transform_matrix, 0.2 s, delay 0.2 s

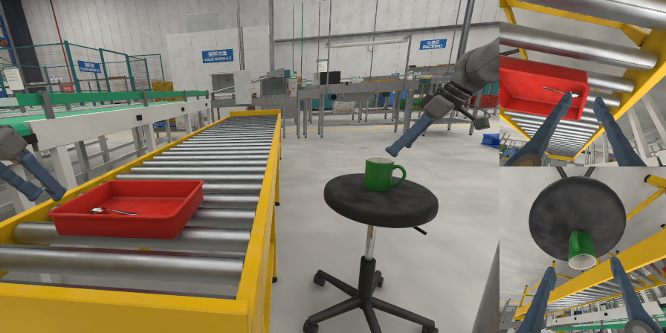R 531 -334 129, 49 29 -82, -50 86 0, 112. L 544 587 114, 45 -18 -88, 35 94 -1, 46. Camera -43 245 304, 93 -20 -30, -23 -97 -5
right matrix: -0.709 -0.502 0.495 0.531 -0.412 0.865 0.286 -0.334 -0.571 -0.001 -0.821 0.129; gripper: 0.112
left matrix: -0.822 0.349 0.449 0.544 0.300 0.937 -0.179 0.587 -0.483 -0.012 -0.875 0.114; gripper: 0.046

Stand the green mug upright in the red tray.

right matrix: -0.710 -0.501 0.495 0.532 -0.412 0.865 0.286 -0.334 -0.571 -0.001 -0.821 0.129
left matrix: -0.811 0.352 0.468 0.546 0.305 0.936 -0.174 0.594 -0.499 0.001 -0.867 0.109
